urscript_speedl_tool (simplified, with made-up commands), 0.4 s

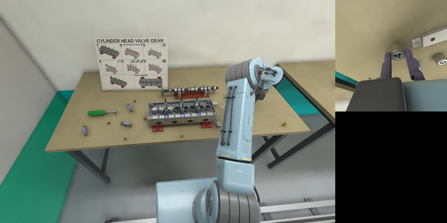R 510 625 599, 1 100 0, -99 1 14, 27. Base. Camera 672, 0 76 64, 100 0 0

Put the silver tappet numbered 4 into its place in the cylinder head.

speedl(in_tool([0.045, 0.157, -0.076, -0.02, -0.01, -0.63]), a=5)
rq_move(193)
set_base([0.000, 0.000, 0.000])
